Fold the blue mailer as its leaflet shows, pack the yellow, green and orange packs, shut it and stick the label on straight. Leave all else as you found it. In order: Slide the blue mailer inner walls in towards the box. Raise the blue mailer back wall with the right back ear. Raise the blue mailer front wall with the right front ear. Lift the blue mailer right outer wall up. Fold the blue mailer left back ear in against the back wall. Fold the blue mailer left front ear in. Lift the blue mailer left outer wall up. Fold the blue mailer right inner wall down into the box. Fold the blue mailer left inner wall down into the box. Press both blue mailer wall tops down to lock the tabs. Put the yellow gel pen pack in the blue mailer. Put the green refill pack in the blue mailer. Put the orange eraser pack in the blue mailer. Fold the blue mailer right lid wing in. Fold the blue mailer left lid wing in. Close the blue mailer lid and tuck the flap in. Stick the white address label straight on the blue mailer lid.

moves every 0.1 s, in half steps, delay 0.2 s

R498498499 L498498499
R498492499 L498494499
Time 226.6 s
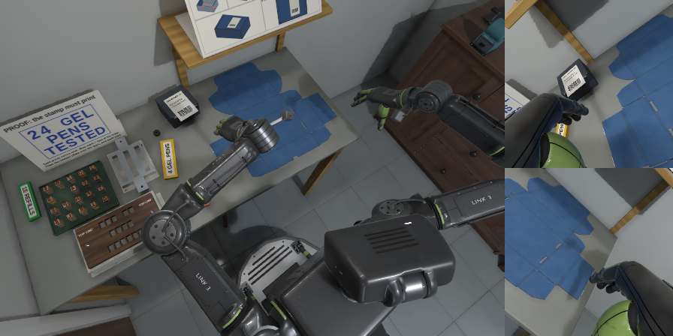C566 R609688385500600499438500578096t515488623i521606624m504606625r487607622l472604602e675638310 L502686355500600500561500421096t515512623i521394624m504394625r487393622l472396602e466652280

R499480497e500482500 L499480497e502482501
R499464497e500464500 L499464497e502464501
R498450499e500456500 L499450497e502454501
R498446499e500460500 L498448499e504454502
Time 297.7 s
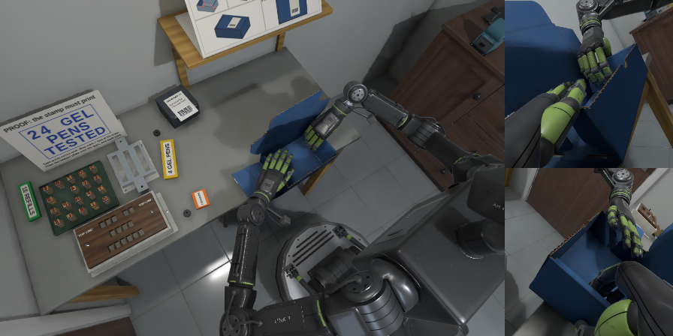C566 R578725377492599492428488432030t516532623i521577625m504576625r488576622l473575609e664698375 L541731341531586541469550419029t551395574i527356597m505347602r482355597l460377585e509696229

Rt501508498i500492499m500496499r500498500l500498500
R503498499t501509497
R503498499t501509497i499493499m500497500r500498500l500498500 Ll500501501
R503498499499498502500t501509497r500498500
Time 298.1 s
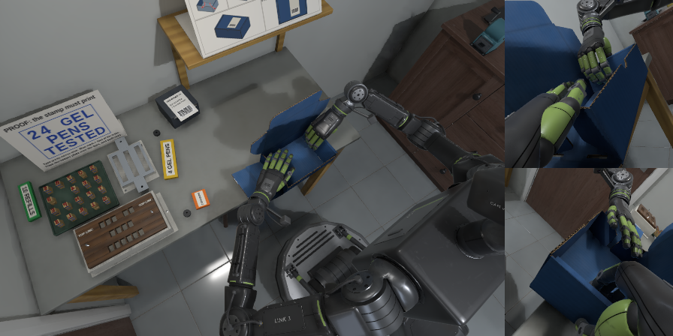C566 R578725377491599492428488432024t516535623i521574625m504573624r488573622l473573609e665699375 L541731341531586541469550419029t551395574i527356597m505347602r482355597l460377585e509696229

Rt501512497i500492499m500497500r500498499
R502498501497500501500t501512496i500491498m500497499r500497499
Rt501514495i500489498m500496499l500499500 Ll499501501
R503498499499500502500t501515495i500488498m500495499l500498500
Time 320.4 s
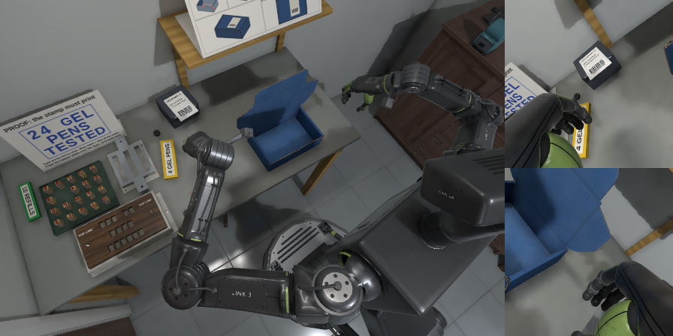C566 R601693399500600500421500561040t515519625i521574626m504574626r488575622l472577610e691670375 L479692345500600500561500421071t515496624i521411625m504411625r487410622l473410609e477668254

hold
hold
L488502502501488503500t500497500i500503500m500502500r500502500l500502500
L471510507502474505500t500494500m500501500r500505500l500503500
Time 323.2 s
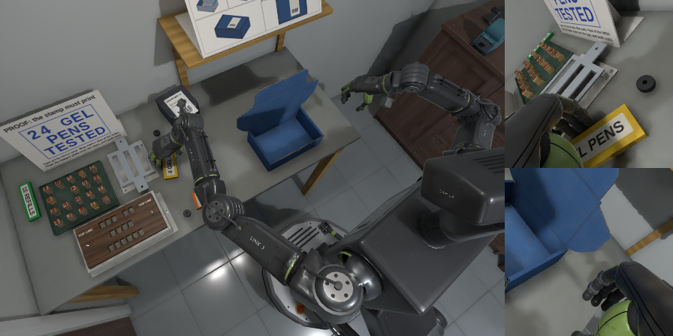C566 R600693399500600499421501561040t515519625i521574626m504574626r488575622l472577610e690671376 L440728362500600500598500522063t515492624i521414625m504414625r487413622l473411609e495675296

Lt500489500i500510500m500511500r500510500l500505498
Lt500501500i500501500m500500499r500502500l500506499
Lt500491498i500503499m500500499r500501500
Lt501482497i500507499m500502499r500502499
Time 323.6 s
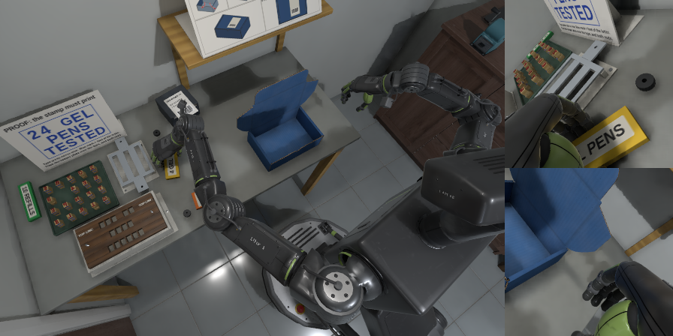C566 R600693399500600500421501561040t515519625i521574626m504574626r488575622l472577610e690671376 L440729361500600500598500522045t515484625i521425626m504424626r487424622l473421610e495676296

Lt501477495i500510498m500505499
Lt501479496
Lt500478496i500513498m500507499r501503499l500503500
L499496497
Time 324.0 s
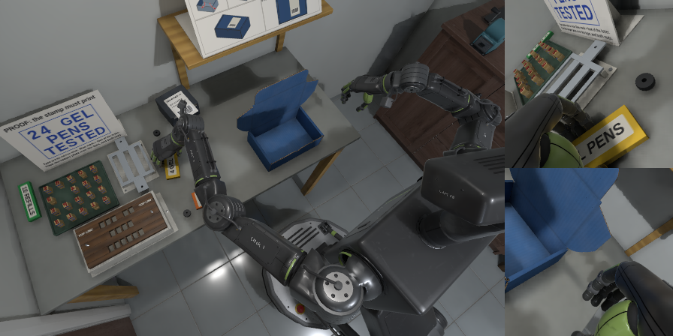C566 R600693399500600499421501561040t515519625i521574626m504574626r488575622l472577610e690671376 L440729361500600500598500522044t516483624i521425625m504424625r487425622l473427609e495676296

L499482497
L501462498500502500500
L508440491501508503500
L517426481500518504500e461486450
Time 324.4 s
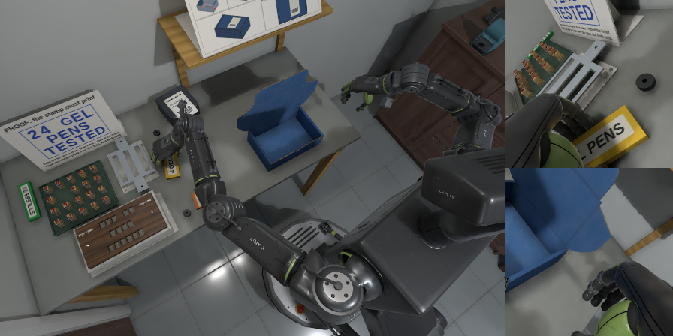C566 R600693399500600499421501561040t515519625i521574626m504574626r488575622l472577610e690671376 L440728361500600500598500522043t516482625i521425626m504425625r488425621l473429609e495675296

L529432469501530507500
L540446463500538511500
L549456458500544511500
L566460459502552512500
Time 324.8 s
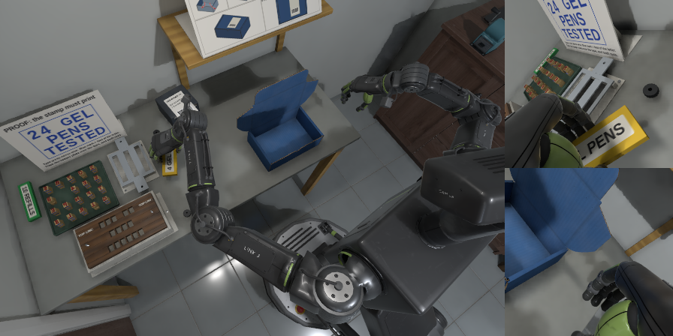C566 R600693399500600499421501561040t515519625i521574626m504574626r488575622l472577610e690671376 L444714358496600500600504509042t516482625i521425626m504425625r488425621l473430609e488673285

L584464458505562513500
L598472460507568514500e478496399
L605476463505570513500e484490406
L610482473504566511500e492494427
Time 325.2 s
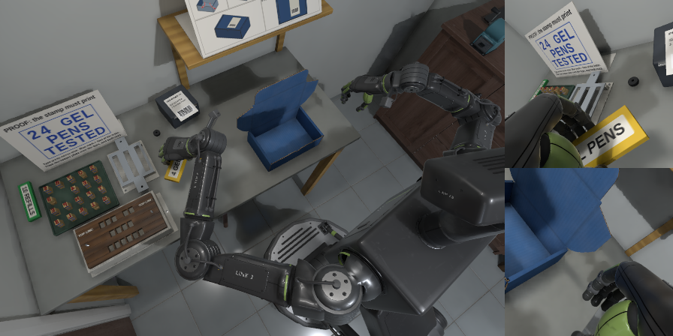C566 R600693399500600499421501561040t515519625i521574626m504574626r488575622l472577610e690671376 L457706350487599505595514472042t516482625i521425626m504425625r488425621l473430609e481675265

L612484488506562507500e497496451
L615488511505552504500e500500491
L618494529502544501500
L619496543502540501500
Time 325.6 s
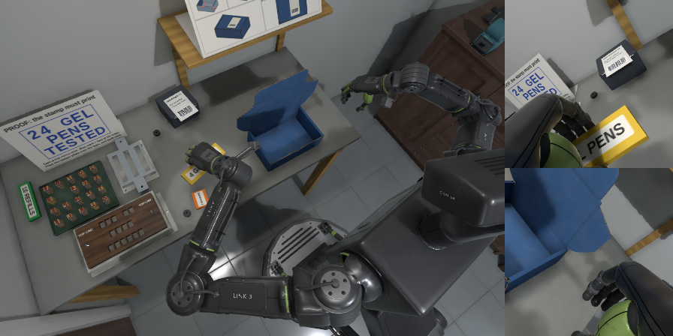C566 R600693399500600500421501561040t515519625i521574626m504574626r488575622l472577610e690671376 L480702345483597517569524432042t516482625i521425626m504425625r488425621l473430609e479674249

L618498545502538501500
L618498545500536500500
L617500547500534500500e520510580
L611504555497528501500
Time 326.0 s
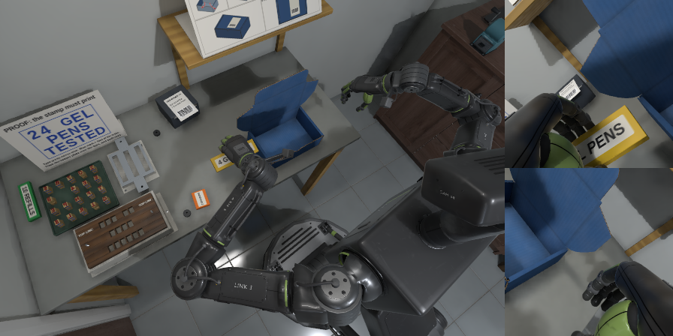C566 R600693399500600499421501561040t515519625i521574626m504574626r488575622l472577610e690671376 L506701353488597523545526414042t516482625i521425626m504425625r488425621l473430609e480677259

L608508562494520504500t499478495i499513497m501507498r500502500
L607512566491516505500
L605514565493514506500e563502606
L586512553496512505500e556496583
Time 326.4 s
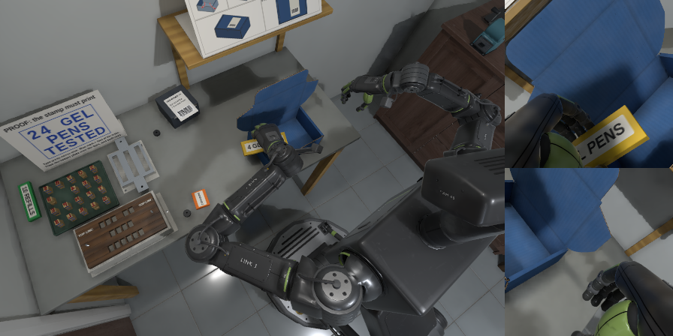C566 R600693399500600500421501561040t515519625i521574626m504574626r488575622l472577610e690671376 L527702364491597523527524407042t516482625i521425626m504425625r488425621l473430609e487680280

L563506536497508503500
L531502518497504501500
hold
L499498497
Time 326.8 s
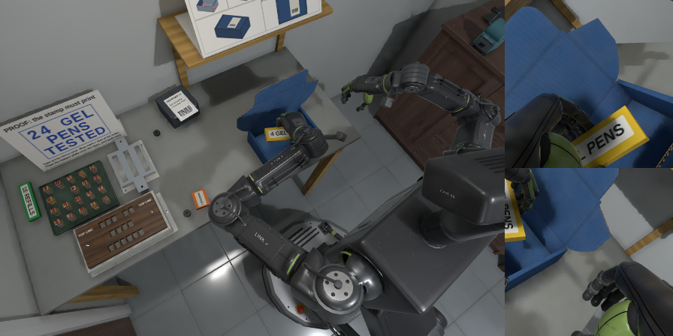C566 R600693399500600499421501561040t515519625i521574626m504574626r488575622l472577610e690671376 L548705377489598518517520404042t515482624i521426625m504425625r487425622l473430609e499679298

hold
hold
hold
hold
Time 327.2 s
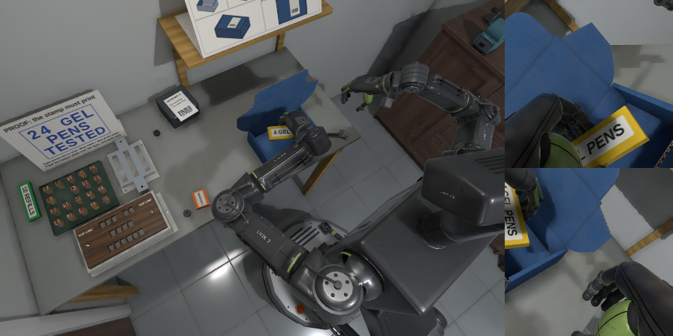C566 R600693399500600499421501561040t515519625i521574626m504574626r488575622l472577610e690671376 L550706378489598517516519403042t515482624i521426625m504425625r487425622l473430609e500679300

L497498497
hold
L499496497
hold
Lt501478495
L498510499496500498500
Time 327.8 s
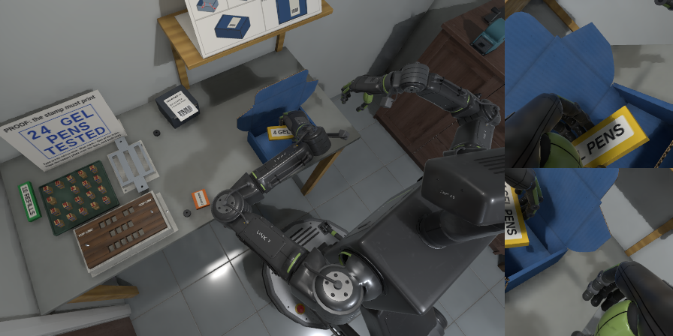C566 R600693399500600499421501561040t515519625i521574626m504574626r488575622l472577610e690671376 L550705378489598518516519403042t515482624i521426625m504425625r487425622l473430609e500679299

L496534505490500493500
L494558508483500488500
L493578510478500486500
L494578508480500487500
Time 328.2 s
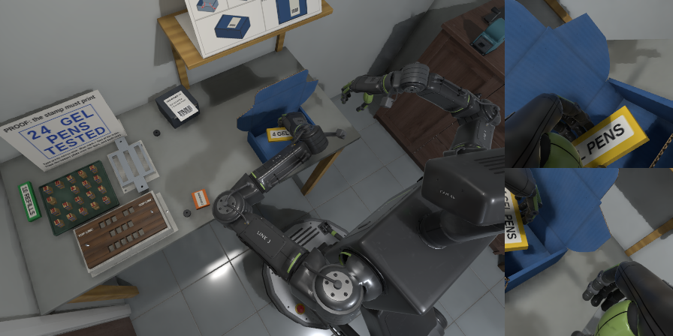C566 R600693399500600500421501561040t515519625i521574626m504574626r488575622l472577610e690671376 L550709379491599514517515403042t515483624i521426625m504425625r487425622l473430609e500681299

L496558505488500493500
L498534499e503508497
L499520497
L499510497t501487498i500507499m500503499r500502500
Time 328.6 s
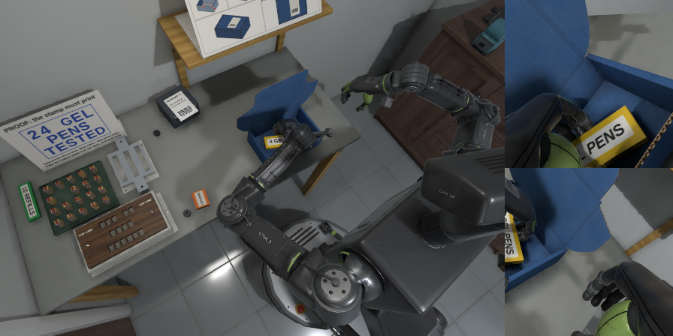C566 R600693399500600499421501561040t515519625i521574626m504574626r488575622l472577610e690671376 L549726380500600500517500401042t515483624i521426625m504425625r487425622l473430609e503687299

Lt500499500i500501500m500501500r500501500
Lt500502500i500498500m500498500r500498500l500498500
L499498497t500504500i500496500m500496500r500496500l500495500
Lt500508500i500491500m500491500r500491500l500486500
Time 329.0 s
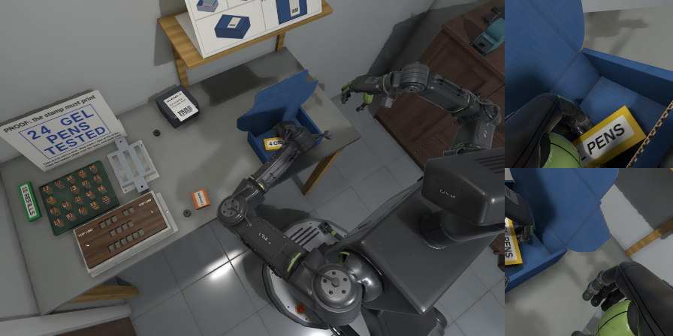C566 R600693399500600500421501561040t515519625i521574626m504574626r488575622l472577610e690671376 L549728380500600500517500402044t515484625i521425626m504425625r487425622l473430609e503687298

Lt500508500i500491500m500492500r500491500l500486500
Lt500504500i500494500r500494500l500490500
Li500498500l500496500
L501486498t500494500i500504500m500505500r500505500l500504500
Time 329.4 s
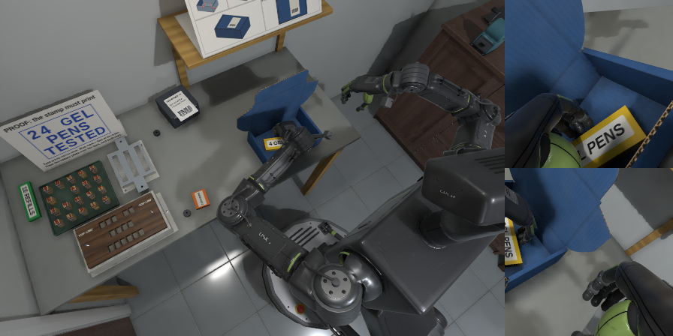C566 R600693399500600499421501561040t515519625i521574626m504574626r488575622l472577610e690671376 L549728380500600500517500402062t515492625i521415626m504416625r487415622l473415609e503687298

L502460496r500505500
L501430494i500504500r500505500
L497406488502498501500i500501500m500501500l500501500
L479402473506494501500t500492499i500504499m500502499
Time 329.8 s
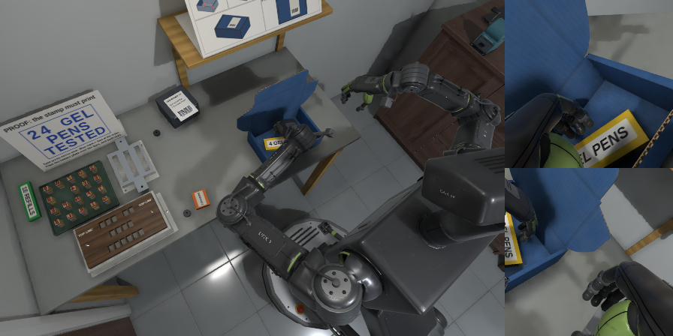C566 R600693399500600499421501561040t515519625i521574626m504574626r488575622l472577610e690671376 L549723380500600500517500402054t515487625i521418626m504420625r487419622l473418609e503686299

L449424452515486505500t500498500i500502500m500501500e453472462
L424450434521478507500t500501500e442486433
L412464422525472507500e442498414
L403472421524470506500
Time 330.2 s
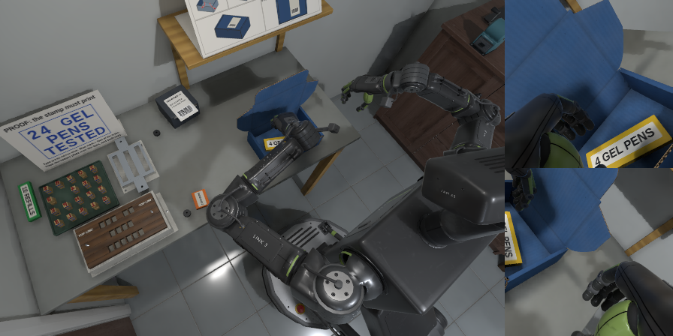C566 R600693399500600499421501561040t515519625i521574626m504574626r488575622l472577610e690671376 L542705373497600508525509403047t515483624i521421625m504421625r487420622l473418609e497679296

L400482424515468505500
L397490431507466503500
L393494436502464501500
L390496437498462499500e474482419
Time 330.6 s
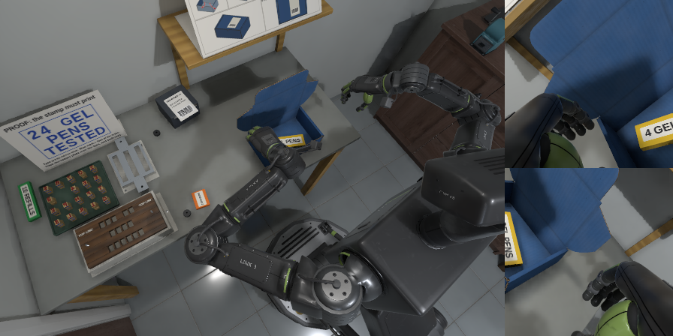C566 R600693399500600499421501561040t515519625i521574626m504574626r488575622l472577610e690671376 L521700358490597521545523414050t515486624i521421626m504421625r487420622l473418609e485679276

L393498436498462499500e481478424
L392496438498462499500e484480426
L392496438498462499500e491484431
L392496438498460499500e493478436
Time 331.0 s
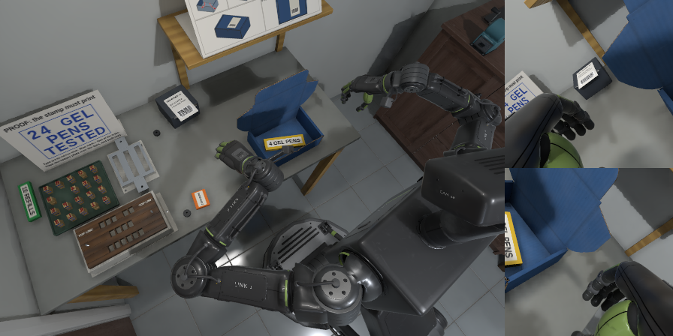C566 R600693399500600499421501561040t515519625i521574626m504574626r488575622l472577610e690671376 L497699344485597517567523429050t515486624i521421626m504421625r487420622l473418609e480676258

L392496438500460500500
L392496438500462500500
L392496438498462499500
L394496439498462499500
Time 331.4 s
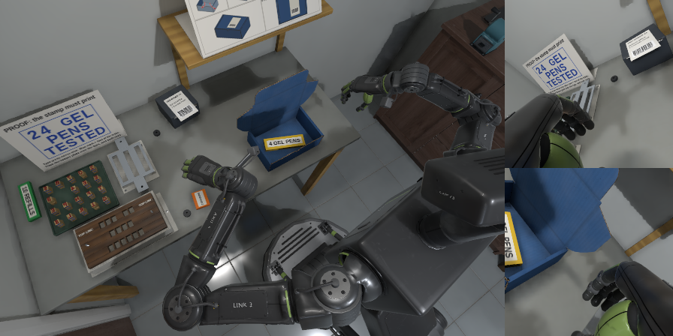C566 R600693399500600499421501561040t515519625i521574626m504574626r488575622l472577610e690671376 L474699331481598512585522452050t515486624i521421626m504421625r487420622l473418609e478672244

L394496439498462499500
L402496444500466500500
L423496456500474500500
L451498472499484502500e500490489
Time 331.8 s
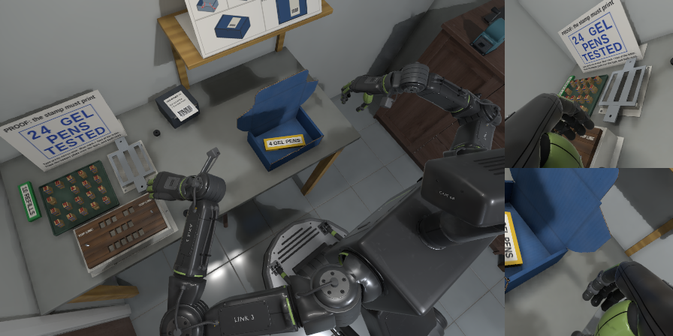C566 R600693399500600500421501561040t515519625i521574626m504574626r488575622l472577610e690671376 L453698319480598506594521474050t515486624i521421626m504421625r487420622l473418609e479669234

L480498487499492502500
hold
L502498501
hold
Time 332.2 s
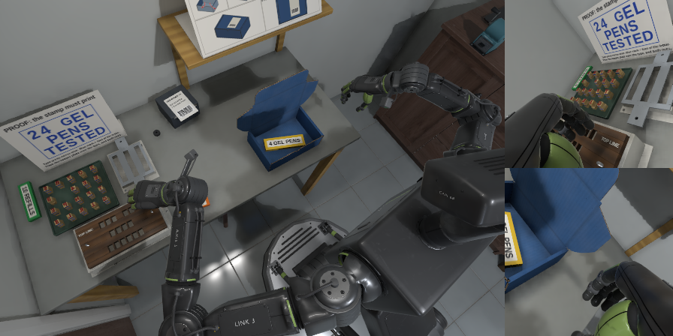C566 R600693399500600500421501561040t515519625i521574626m504574626r488575622l472577610e690671376 L441698312479598503597521487050t515486624i521421626m504421625r487420622l473418609e479667232

B500502499
B501508494
B503518486
B504529478
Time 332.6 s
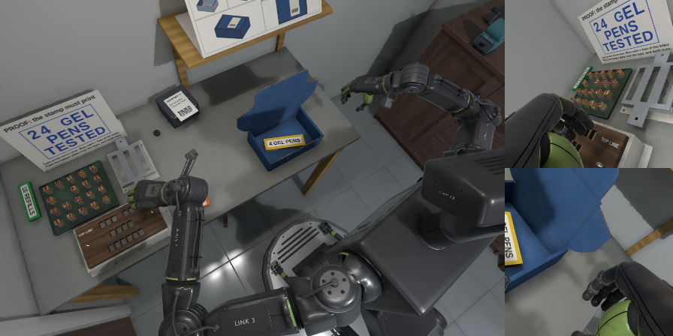C566 R600693399500600499421501561040t515519625i521574626m504574626r488575622l472577610e690671376 L441698313479598503597521487050t515486624i521421626m504421625r487420622l473418609e479667232

B505539472
B507547467
B508554461
B509559457
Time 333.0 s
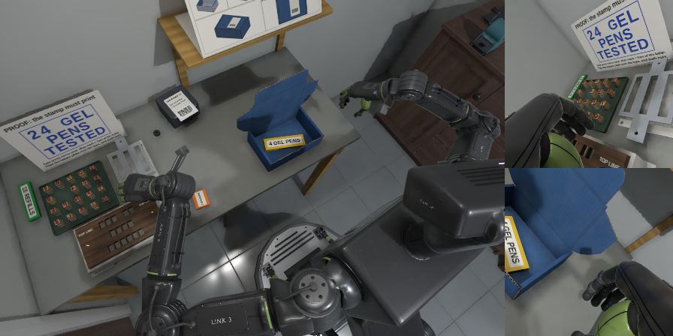C566 R597693392500600500425500567040t515519625i521574626m504574626r488575622l472577610e686671365 L432698317479598504596521480050t515486624i521421626m504421625r487420622l473418609e466667234

B510562454
B510564454
B510564453
B510562455
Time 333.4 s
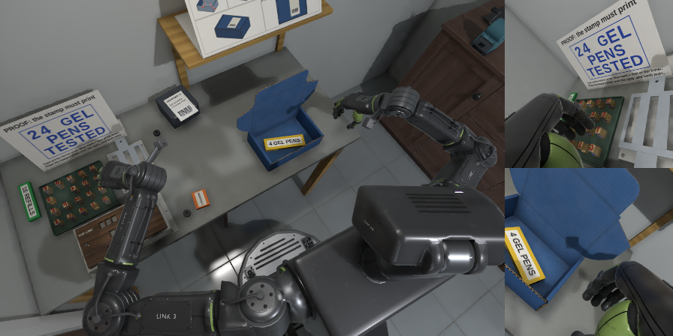C566 R589693380500600500435500576040t515519625i521574626m504574626r488575622l472577610e674671343 L416698328480598507592521467050t515486624i521421626m504421625r487420622l473418609e440667240

B510558457
B508553461
B507547466
B506539472
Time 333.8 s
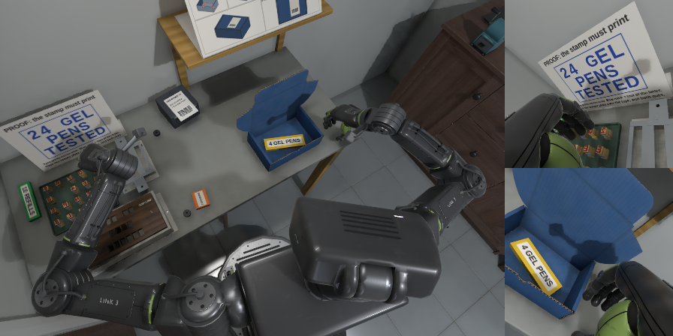C566 R579693370500600500445501584040t515519625i521574626m504574626r488575622l472577610e659671320 L401698340481598510587521455050t515486624i521421626m504421625r487420622l473418609e413667251

B504529478
B502519486
B501509494
hold
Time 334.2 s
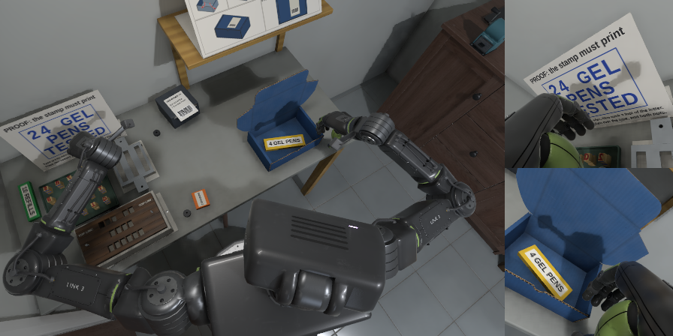C566 R573693364500600499452501588040t515519625i521574626m504574626r488575622l472577610e647671307 L392698349482598511583521449050t515486624i521421626m504421625r487420622l473418609e396667260

hold
hold
hold
L476504485501488498500r500501500l500501500
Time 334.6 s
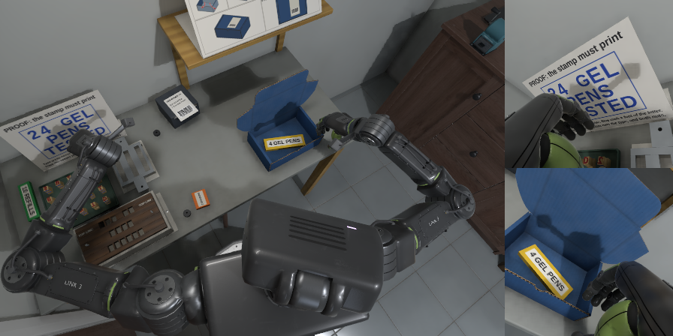C566 R573693364500600499453501588040t515519625i521574626m504574626r488575622l472577610e646671305 L393698350482598511583521448050t515486624i521421626m504421625r487420622l473418609e394667261

L450510470501474494500t500499500i500501500m500501500
L420516452500460491500
L399520441500448489500
L391522435498442488500
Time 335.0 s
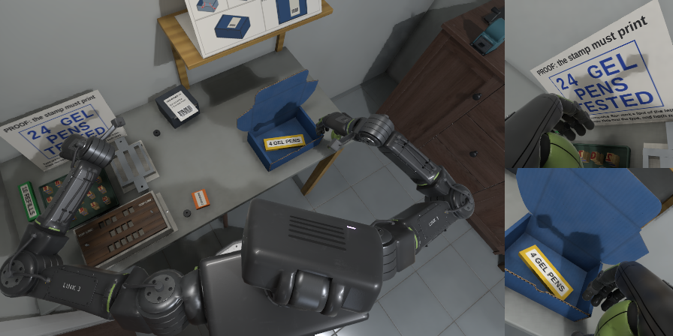C566 R573693364500600499453501588040t515519625i521574626m504574626r488575622l472577610e646671306 L385699346484598509589519459049t515485624i521421626m504421625r487421622l473419609e393667259

L389522434498440488500
L390524437501440487500
L388522436500440489500e500498504
L389522434498440488500e502496516
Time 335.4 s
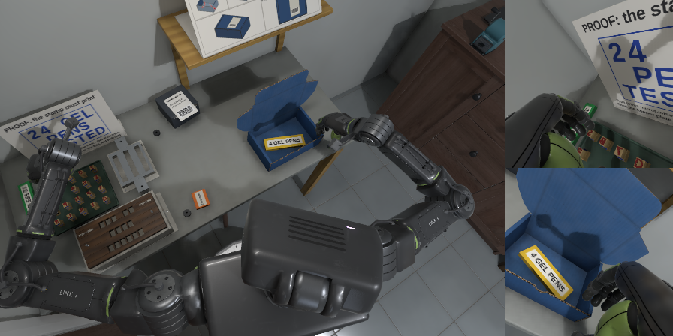C566 R572693364500600499453501588040t515519625i521574626m504574626r488575622l472577610e646671306 L362705332490599503600510501048t515485624i521422626m504422625r487421622l473419609e393666254

L394522439498444488500
L415518450500454491500
L440512463500468496500
L471504481500484500500
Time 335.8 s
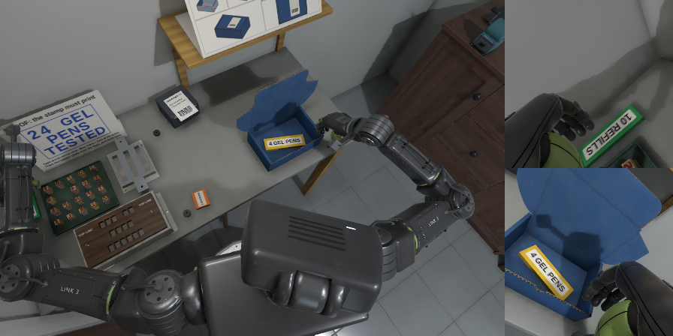C566 R572693364500600499453501588040t515519625i521574626m504574626r488575622l472577610e646671306 L338710318499600500590501543048t515485624i521422626m504422625r487421622l473419609e393665257

L493498495
L502496501
hold
L502498501500500500500
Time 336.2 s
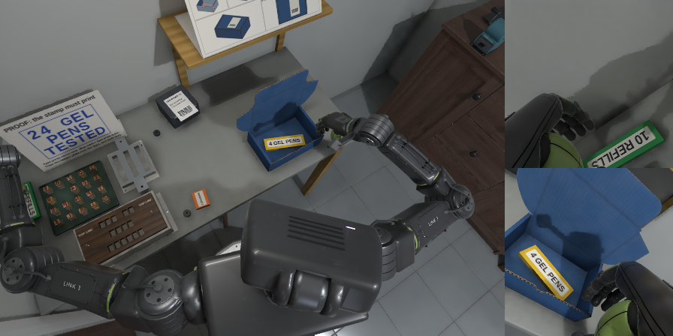C566 R572693364500600499453501588040t515519625i521574626m504574626r488575622l472577610e646671306 L333711314500600500585500552048t515485624i521422626m504422625r487421622l473419609e394666261

hold
L498510499
L494532498500502500500
L492552499
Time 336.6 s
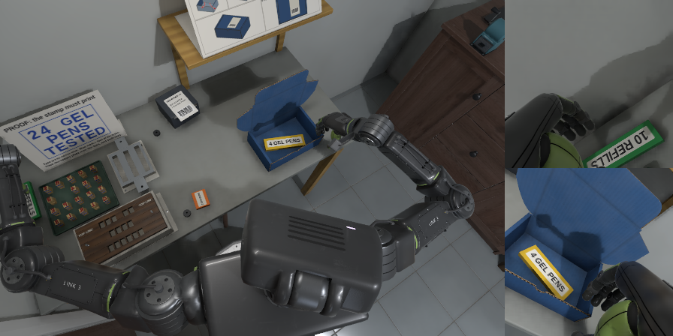C566 R572693364500600499453501588040t515519625i521574626m504574626r488575622l472577610e646671306 L333712314500600500585500552048t515485624i521422626m504422625r487421622l473419609e394666262

L492564499
L494558498
L499538497
L501522498
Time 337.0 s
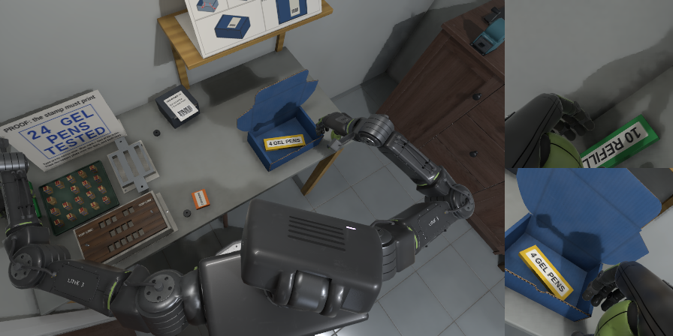C566 R572693364500600499453501588040t515519625i521574626m504574626r488575622l472577610e646671306 L331724314500600500586500551048t515485624i521422626m504422625r487421622l473419609e395670263

L502512501
L503506499t500488500i500512500m500512500r500512500l500511500
Li500512500r500513500
Lt500489500i500513500m500512500r500512499l500510500
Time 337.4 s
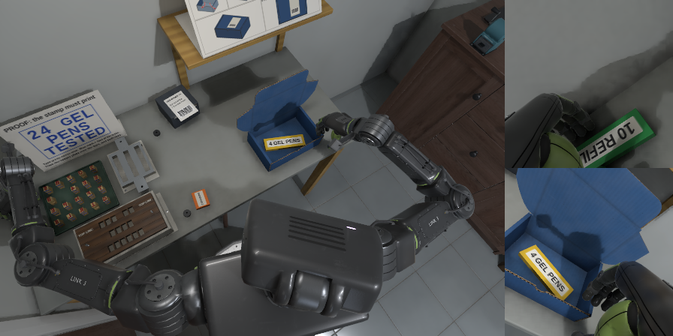C566 R573693364500600499453501588040t515519625i521574626m504574626r488575622l472577610e646671306 L330728314500600500586500552048t515484624i521422626m504422625r487421622l473419609e396672264

L502506501t500497499i500501499m500500499r500502499l500503500
Lt500487496i500502498m500500498r500502499
Lt501479494i500505498m500502498r501503499
Lt501480494i500508498m500504498r501503499
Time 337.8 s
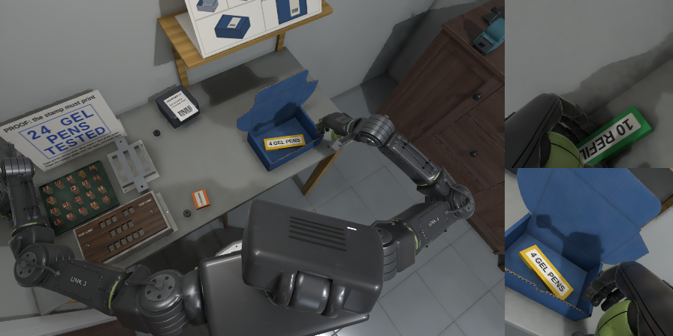C566 R573693364500600500453500588040t515519625i521574626m504574626r488575622l472577610e646671306 L330728314499600500586500552033t515478625i521430626m504431625r487431622l472431610e396672264

Lt500480495i500511498m500507498l500502500
L502498501r500504499
L502488501t499481495r500503499
L504470500
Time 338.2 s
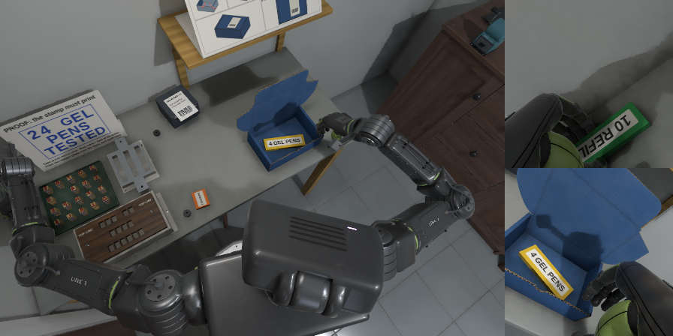C566 R573693364500600499453501588040t515519625i521574626m504574626r488575622l472577610e646671306 L330728314499600500586501552031t516475624i521429625m504430625r488431622l472432610e396672264

L508450497
L523434497500502500500
L547424497
L567430505499510502500
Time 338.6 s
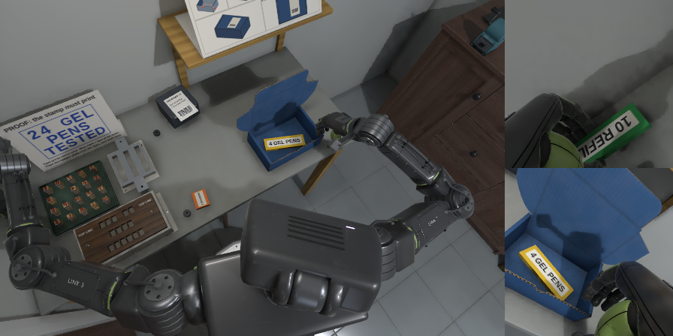C566 R572693364500600499453501588040t515519625i521574626m504574626r488575622l472577610e646671306 L331723314500600500586500551031t516475624i521430625m504430625r487431621l472433610e395670262

L581444524500524504500e491478466
L590460543501538507500
L593470556500548509500
L594478565500556511500
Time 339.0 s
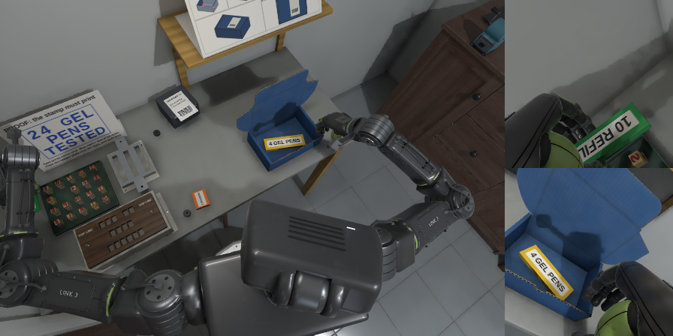C566 R572693364500600499453501588040t515519625i521574626m504574626r488575622l472577610e646671306 L346708317497600501591502541031t516475624i521430625m504430625r487431621l472433610e393666255

L593478567500558511500
L594480565500558511500
L594478565502558512500t498481495
L592478564502556512500
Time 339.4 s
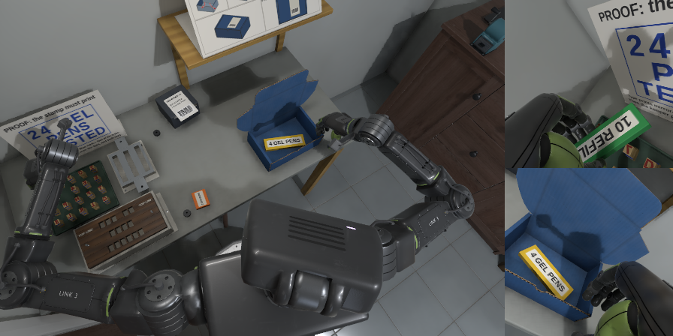C566 R572693364500600499453501588040t515519625i521574626m504574626r488575622l472577610e646671306 L364704330490600502599509506031t516475624i521430625m504430625r487431621l472433610e392665254

L592478564500556509500e504502526
L582482557500550509500e504500526
L563486545501538507500
L539490526500522504500
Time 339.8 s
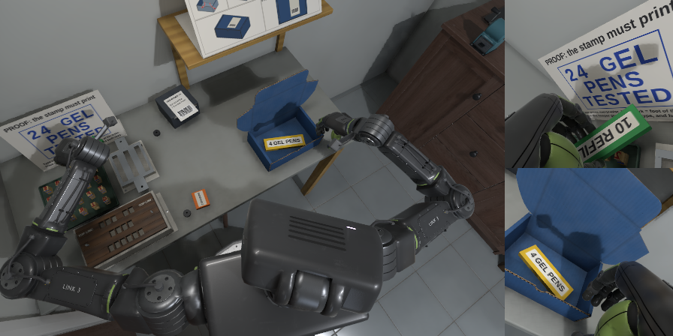C566 R573693364500600499453501588040t515519625i521574626m504574626r488575622l472577610e646671306 L383700344484598508592517465031t515476624i521430625m504430625r487430622l472433610e393667258

R501498498 L518494510502510501500
hold
L499498497
hold
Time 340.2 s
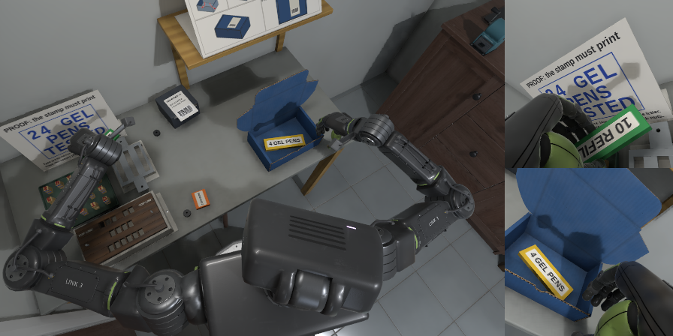C566 R573693364500600499453501588040t515519625i521574626m504574626r488575622l472577610e646671306 L393698351482598511583521448031t515476624i521430625m504430625r487430622l472433610e394667262

B500498501
B498490505
B496480511
B494469518
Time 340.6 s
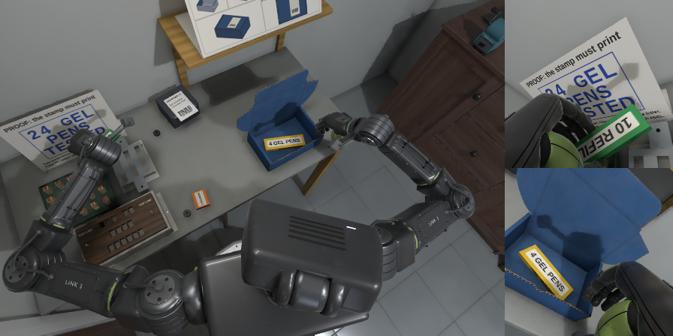C566 R573693364500600499452501588040t515519625i521574626m504574626r488575622l472577610e646671306 L393698351483598512583521448031t515476624i521430625m504430625r487430622l472433610e394667261

L509492500 B493460523
B492452527
B491445531
B490440534
